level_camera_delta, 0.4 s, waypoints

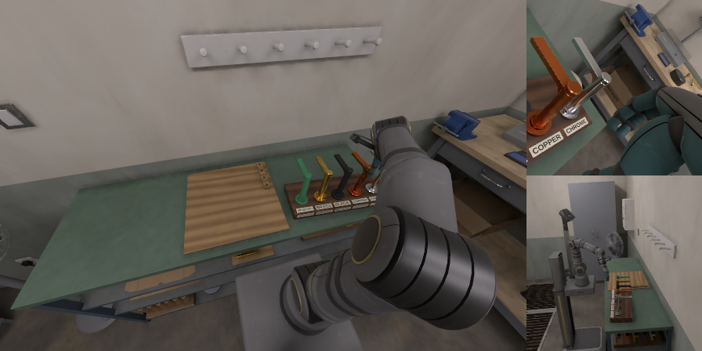R 371 413 399, 0 100 0, 88 0 48, 46, tips 13 9 105, 17 68 105, 3 68 105. Base. Camera 689, 0 73 68, 100 0 0

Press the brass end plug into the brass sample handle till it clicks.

R572482462500477499501t500499500i501501500m500500500 B500500500
